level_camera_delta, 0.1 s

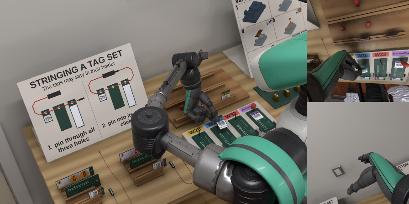R 186 671 1222, -92 34 21, 10 -31 94, 96, tips 15 -12 123, 21 106 124, 4 106 125, -13 107 122, -28 104 102. L 125 1083 1047, 68 53 -50, 52 -84 -19, 0, tips 15 -39 124, 17 -51 125, 7 -44 65, -10 -41 58, -21 -41 52. Camera 1995, -5 69 73, 100 7 0

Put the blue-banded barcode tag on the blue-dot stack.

R500500500 L500501500500502500501t501493498i501506498m500500500r500500500l500500500
